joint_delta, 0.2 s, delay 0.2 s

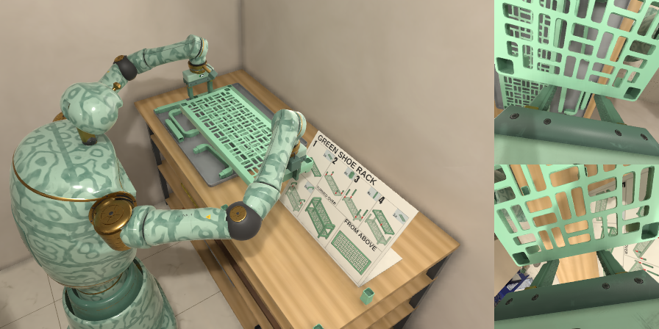R joints 116 43 -79 78 149 -142 2, 591 -297 1019, 0 -2 -100, 100 0 0, 70. L joints 119 39 -83 79 149 -137 4, 591 255 1022, 1 2 -100, -100 -1 -1, 70. Torso joints 199. Base. Camera 74 -910 1825, 39 62 -68, 84 -54 -1

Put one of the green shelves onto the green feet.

R501492501504507512508500 L500492503503503515510499 B500484500
